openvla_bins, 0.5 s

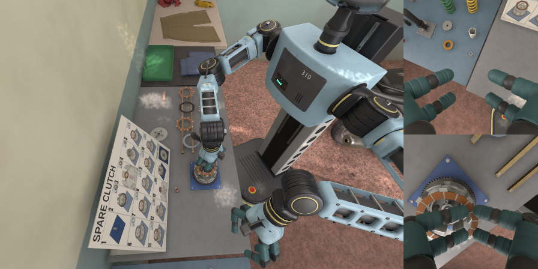R 37 104 753, 3 51 86, 63 -68 38, 5, tips 19 -10 109, 19 10 109, -19 10 109, -19 -11 109. L 108 277 489, -39 75 54, -43 -67 61, 41, tips 19 28 113, 19 -28 113, -19 -28 113, -19 28 113. Base. Camera 1450, 4 -58 -81

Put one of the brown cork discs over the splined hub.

128 133 130 128 129 130 0 128 128 128 128 128 128 128 128 128 128 128 128 128 128 128 128 128 128 93 128 128 128 128 128 128 128 128 128 128 128 128 128 128 128
